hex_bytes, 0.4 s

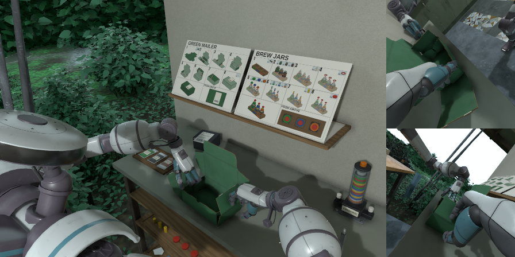R 119 825 890, -30 89 35, -58 -46 67, 23, tips 22 28 153, 22 87 155, 9 54 93. L -99 850 1142, -5 95 31, -67 -27 70, 0, tips 83 -118 99, 33 -100 130, 7 -105 137. Camera 918, -3 46 89, 100 7 0

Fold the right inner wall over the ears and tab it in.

8039CE9027577FF7FACD4800800800800800800800800800800801800800800800FFF800800800800800800800800800
